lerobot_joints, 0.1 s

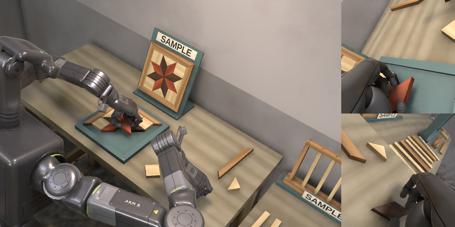R joints 122 77 -112 129 -120 105 -58, 412 -412 23, 4 1 -100, 28 -96 0, 25, tips 16 19 106, 16 74 107, 6 43 74, -10 40 66, -21 39 59. L joints 92 19 -75 111 60 -79 47, 457 -68 49, -1 0 -100, -73 68 1, 17, tips 17 -24 107, 17 -68 108, 7 -44 63, -10 -42 57, -22 -42 51. Torso joints 166. Base. Camera -311 -770 1074, 62 41 -67, 63 -77 10
{"right_j1.pos": 121.9, "right_j2.pos": 76.8, "right_j3.pos": -112.4, "right_j4.pos": 128.7, "right_j5.pos": -119.7, "right_j6.pos": 104.8, "right_j7.pos": -57.9, "right_grip.pos": 26, "right_thumb_x.pos": 15.9, "right_thumb_y.pos": 19.1, "right_thumb_z.pos": 106.1, "right_index_x.pos": 16.4, "right_index_y.pos": 74.1, "right_index_z.pos": 107.4, "right_middle_x.pos": 6.2, "right_middle_y.pos": 43.4, "right_middle_z.pos": 73.9, "right_ring_x.pos": -9.7, "right_ring_y.pos": 40.2, "right_ring_z.pos": 65.7, "right_little_x.pos": -21.5, "right_little_y.pos": 39.3, "right_little_z.pos": 59.2, "left_j1.pos": 92.0, "left_j2.pos": 18.7, "left_j3.pos": -74.8, "left_j4.pos": 111.3, "left_j5.pos": 60.1, "left_j6.pos": -78.9, "left_j7.pos": 47.3, "left_grip.pos": 18, "left_thumb_x.pos": 17.1, "left_thumb_y.pos": -23.9, "left_thumb_z.pos": 107.1, "left_index_x.pos": 17.1, "left_index_y.pos": -67.7, "left_index_z.pos": 108.2, "left_middle_x.pos": 6.5, "left_middle_y.pos": -44.5, "left_middle_z.pos": 63.1, "left_ring_x.pos": -10.4, "left_ring_y.pos": -42.2, "left_ring_z.pos": 56.6, "left_little_x.pos": -21.9, "left_little_y.pos": -42.2, "left_little_z.pos": 51.2, "t1.pos": 165.9, "forward.pos": 0.0, "left.pos": 0.0, "turn_left.pos": 0.0}

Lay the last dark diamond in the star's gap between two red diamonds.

{"right_j1.pos": 121.9, "right_j2.pos": 76.8, "right_j3.pos": -112.4, "right_j4.pos": 128.8, "right_j5.pos": -119.7, "right_j6.pos": 104.8, "right_j7.pos": -57.9, "right_grip.pos": 26, "right_thumb_x.pos": 15.9, "right_thumb_y.pos": 19.0, "right_thumb_z.pos": 106.0, "right_index_x.pos": 16.8, "right_index_y.pos": 74.1, "right_index_z.pos": 107.7, "right_middle_x.pos": 6.2, "right_middle_y.pos": 43.7, "right_middle_z.pos": 73.8, "right_ring_x.pos": -9.8, "right_ring_y.pos": 40.2, "right_ring_z.pos": 65.8, "right_little_x.pos": -21.1, "right_little_y.pos": 39.2, "right_little_z.pos": 59.5, "left_j1.pos": 91.2, "left_j2.pos": 18.0, "left_j3.pos": -75.2, "left_j4.pos": 110.4, "left_j5.pos": 59.4, "left_j6.pos": -77.0, "left_j7.pos": 45.4, "left_grip.pos": 2, "left_thumb_x.pos": 17.1, "left_thumb_y.pos": -30.8, "left_thumb_z.pos": 104.0, "left_index_x.pos": 18.2, "left_index_y.pos": -58.7, "left_index_z.pos": 104.3, "left_middle_x.pos": 6.5, "left_middle_y.pos": -44.5, "left_middle_z.pos": 63.1, "left_ring_x.pos": -10.6, "left_ring_y.pos": -42.4, "left_ring_z.pos": 56.5, "left_little_x.pos": -21.3, "left_little_y.pos": -41.4, "left_little_z.pos": 51.7, "t1.pos": 165.9, "forward.pos": -0.1, "left.pos": 0.0, "turn_left.pos": 0.0}
